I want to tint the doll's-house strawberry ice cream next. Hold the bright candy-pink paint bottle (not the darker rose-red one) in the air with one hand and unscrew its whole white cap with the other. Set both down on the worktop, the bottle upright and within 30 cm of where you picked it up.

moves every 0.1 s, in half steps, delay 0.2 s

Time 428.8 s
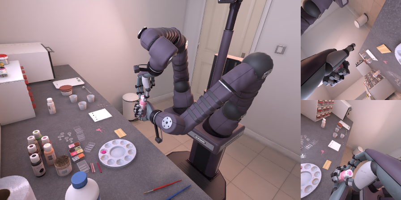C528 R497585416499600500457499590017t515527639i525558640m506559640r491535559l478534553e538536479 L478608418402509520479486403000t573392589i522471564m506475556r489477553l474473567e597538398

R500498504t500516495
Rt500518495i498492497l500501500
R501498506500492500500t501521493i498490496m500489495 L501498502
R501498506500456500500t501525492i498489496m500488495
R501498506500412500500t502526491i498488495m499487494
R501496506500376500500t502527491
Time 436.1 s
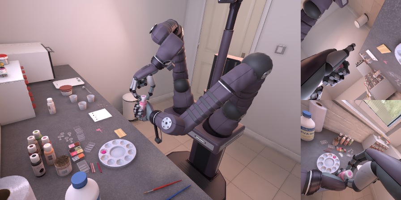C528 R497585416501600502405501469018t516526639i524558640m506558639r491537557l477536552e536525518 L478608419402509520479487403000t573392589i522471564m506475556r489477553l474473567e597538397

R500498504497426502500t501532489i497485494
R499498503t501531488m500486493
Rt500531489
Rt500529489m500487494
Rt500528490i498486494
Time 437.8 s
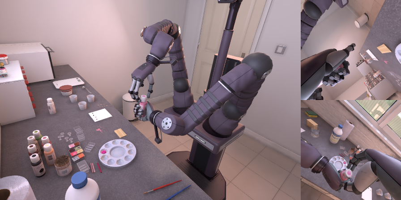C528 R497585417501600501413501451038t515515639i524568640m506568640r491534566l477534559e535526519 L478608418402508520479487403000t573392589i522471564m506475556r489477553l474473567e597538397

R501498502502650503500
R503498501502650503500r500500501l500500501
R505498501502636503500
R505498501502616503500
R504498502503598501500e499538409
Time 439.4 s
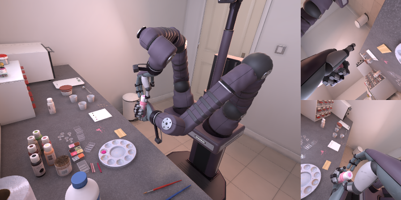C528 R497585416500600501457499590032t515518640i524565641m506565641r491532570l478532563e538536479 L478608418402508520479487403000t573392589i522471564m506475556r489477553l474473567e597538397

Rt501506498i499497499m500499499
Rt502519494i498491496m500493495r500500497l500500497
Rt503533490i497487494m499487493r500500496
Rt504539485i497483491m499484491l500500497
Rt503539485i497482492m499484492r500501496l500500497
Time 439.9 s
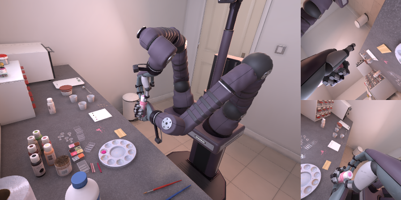C528 R497585416500600501457499590019t515523639i523556640m506557639r491532568l478532561e538536479 L478607419402508520479487403000t573392589i522471564m506475556r489477553l474473567e597538398

Ri497482492m500482492l500501497
Rt503536487i497483493m500483492r500501497l500501497
Rt502532489i497485494m500485493r500501497l500501497
R502498503498496501500t501527491i497488495m500488494r500501497l500501497
R500498504498460501500t501522494i497490497m500490496r500501497l500501497e513480529
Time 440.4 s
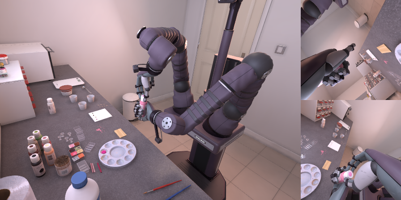C528 R497585416500600501457499590016t516525639i524555640m506557640r491534563l478533556e538536479 L478608419402508520479486403000t573392589i522471564m506475556r489477553l474473567e597538398

R500498504500416500500t500519495i498492497m500492497r500501497l499501498
R500496504500378500500t500517496i498492497
R502496503500360500500t500516496i499493497m500493497r500502498l499501499
R502496503501352502500t500518495l500501499
R502498503501350502500t500521495i498492497m500492497
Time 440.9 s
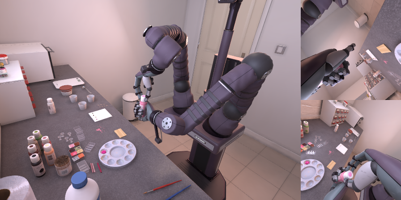C528 R497585416500600500423500563018t515523640i524556640m506557640r491535558l477534553e540529492 L478608419402508520479486403000t573392589i522471564m506475556r489477553l474473567e597538398

R502498503499350503500t500523494i498491497m500491496
R503498505498352501500t501524493i498490496
R503496505498358501500t500524493
R503498505498368501500t500523494
R500496504497392502500t500522494
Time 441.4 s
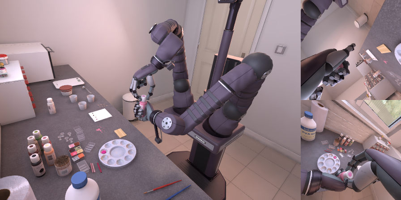C528 R497585416501600501405501468018t515524639i524556640m506557640r491537557l477535552e536525518 L478608419402508520479486403000t573392589i522471564m506475556r489477553l474473567e597538398

R499496505497430502500
R498496504
Rt500520494i497490496
hold
hold
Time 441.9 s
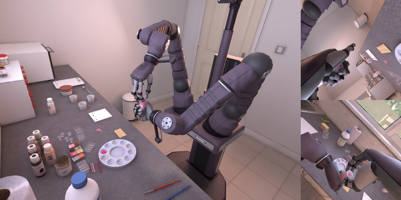C528 R497585416499600501438500422017t515524639i525556640m506557640r491537557l477535552e534526526 L478608419402509520479486403000t573392589i522471564m506475556r489477553l474473567e597538398

Rt500521494
Rt500512498i499494498m500494498
R500498504t500501500i500499500m500499500
Rt500498500i500502500m500502500
R500498504t500497500i500504500m500504500
R500498504500514500500t499492499i500510499m500509499r500499502l500499502
R502498503500548500500i499511500m500509500r500497507l500498505
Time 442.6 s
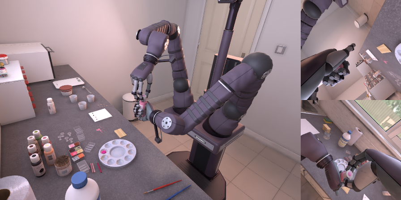C528 R497584416500600501439500421022t516522640i524559641m506559641r491537557l477535552e534526527 L478608419402509520479486403000t573392589i522471564m506475556r489477553l474473567e597538398

R503498501498580501500t500496500i499507500m500505500r500496508l501497507
R502498499498610501500i500501500r500497508l501498507
R502496499499630503500r500499506l500499505
R500496500499642503500t500501500
R500496500500648504500r500500502l500500502e518512365
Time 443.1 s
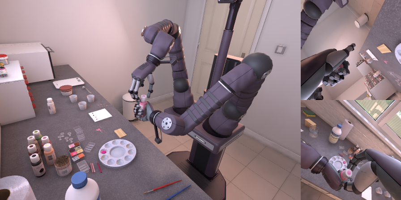C528 R497585417501600500411501454038t515515640i524569641m506568640r491532567l478532560e535526518 L478608418402508520479487403000t573392589i522471564m506475556r489477553l474473567e597539397

R500496500500648504500
R504496500502648503500
R505498501502632503500
R505498501503610501500
R504498502503590501500
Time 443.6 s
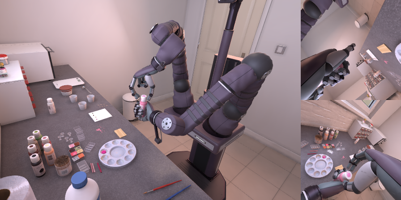C528 R496584416500600499413501550037t515516639i524568640m506568640r491532570l478532563e538530493 L478608418402508520479487403000t573392589i522471564m506475556r489477553l474473567e597538397

R502500503502578499500e507532428
R502500503500556500500
hold
R503496501500514500500
hold
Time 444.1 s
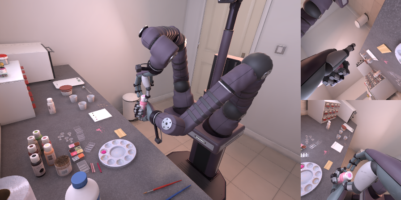C528 R497584416500600500454500589037t515516639i524568640m506568640r491532570l478532563e538535480 L478608418402508520479487403000t573392589i522471564m506475556r489477553l474473567e597538397

hold
hold
Rt500505500i500495500m500496500
Rt500512500i500488500m500488500
Rt500503500i500495500m500496500
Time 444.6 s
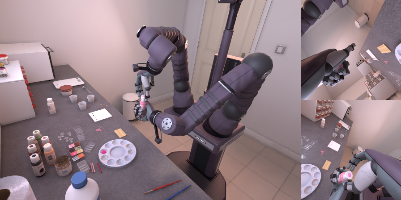C528 R497584416500600500457500590037t515516639i524568640m506568640r491532570l478532563e538536479 L478608418402508520479487403000t573392589i522471564m506475556r489477553l474473567e597538397

Rt500509498i499498498m500498498r500500499l500500499
R500500504t502524493i498493496m499493495r500500496l500500497
Rt504540484i497483492m499484491
Rt504541482i497483493m499483492r500500496l500500497
Rt504542481i497480492m500480491r500501496l500501497
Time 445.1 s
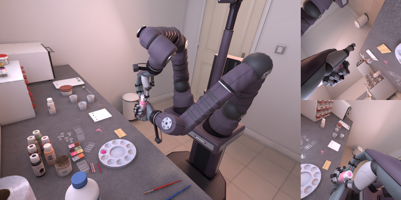C528 R497584416500600500457500590018t515526639i523559639m506559638r491532567l478532561e538536479 L478608419402508520479486403000t573392589i522471564m506475556r489477553l474473567e597538398

Rm500479491l500501497
Rr500501497l500501497
Rt503539483i497482493m499480491r500501497l500501497
Rt503536486i497484494m499483492r500501497l500501497
R500498504498494501500t502532488i497486495m499485493r500501497l499501497
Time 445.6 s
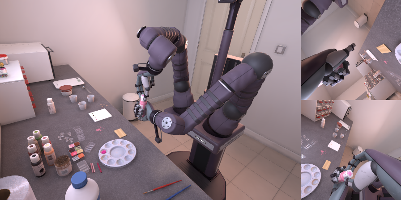C528 R497584416500600500457500590017t516527639i524558639m506559639r491534562l478533556e538536479 L478608419402508520479486403000t573392589i522471564m506475556r489477553l474473567e597538398

R500500504500458500500t502529490i497488495m499486494r500501498
R500498504500416500500t502526492i498489496m500488495r500502498l499501499e516462568
R500498504500380500500t501524492i498490496m500489495l500501499
R500498504500360500500m500490496
R500498504499352503500t500526491
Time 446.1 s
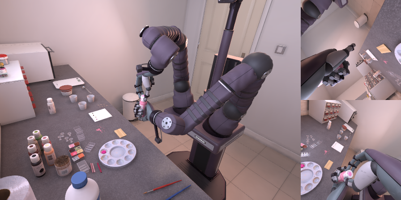C528 R497584416500600500436500577017t517525639i523558639m506558639r491536558l477535552e540531487 L478608419402508520479486403000t573392589i522471564m506475556r489477553l474473567e597538398

R500498504499350503500t500530489i498488495m500488494
R500498504499350503500t501533488i498486495m500486494
R500498504499352503500t501534487i498486494m500486493
R500498504499360503500
R501498506498368501500
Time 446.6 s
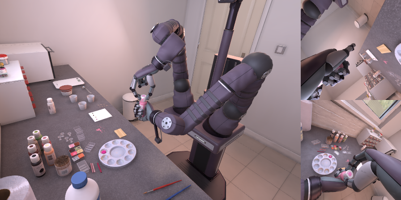C528 R497584416501600501401501487017t517526639i523558639m505558639r491536557l477535552e537525514 L478608419402509520479486403000t573392589i522471564m506475556r489477553l474473567e597538397

R499498505497392502500t500533487
R498498504496430500500
R498498504496464500500
hold
Rt499532488
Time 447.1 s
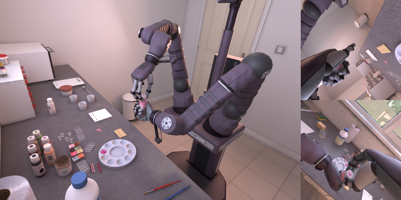C528 R497584416500600501436500423017t517526639i523558639m505558639r491536557l477535552e535526526 L478608419402509520479487403000t573392589i522471564m506475556r489477553l474473567e597538397

hold
hold
R499498503t499518495i499492497m500492497
Rt500502500i500499500m500499500
Rt500498500i500502500m500502500
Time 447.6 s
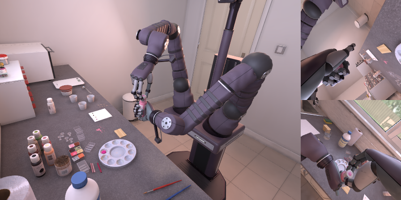C528 R497584416500600500439500421018t516526639i523558639m505559639r491536557l477535552e535526527 L478608419402509520479487403000t573392589i522471564m506475556r489477553l474473567e597538397

R499498503500506500500t500497500i500504500m500504500
R499500503500534500500t499491499i500508500m500509500r500499502l500499502
R501498502500568500500t498490500i500510501m501508501r500498506l500498505
R503498501500600500500t499494500i500505500m501504501r500498506l501497508
R502496499501622502500t499499501i501500501r500499507l501498507
R500496500499638503500r500498506l500499505
